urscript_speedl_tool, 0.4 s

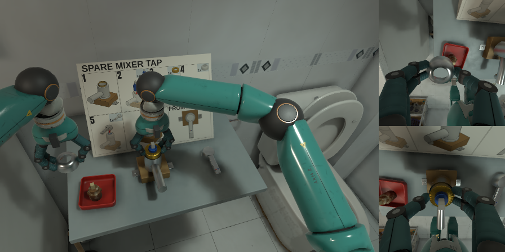R -51 632 493, 0 100 1, 93 -1 38, 40, tips 0 -31 145, 12 26 146, -12 27 147. L -255 575 397, -1 100 0, 95 0 30, 45, tips 0 30 145, 12 -32 146, -12 -32 146. Camera 1583, 7 73 68, 100 -9 0

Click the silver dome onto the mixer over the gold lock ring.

speedl(in_tool([-0.001, 0.000, 0.002, 0.00, -0.01, 0.26]), a=5) # right
rq_move(152) # right
set_thumb([0.000, -0.021, 0.001]) # right
set_index([0.000, 0.019, -0.001]) # right
set_middle([0.000, 0.020, -0.001]) # right
speedl(in_tool([0.000, 0.000, 0.000, 0.00, 0.00, 0.00]), a=5) # left
rq_move(193) # left
set_thumb([0.000, 0.000, 0.000]) # left
set_index([0.000, 0.000, 0.000]) # left
set_middle([0.000, 0.000, 0.000]) # left
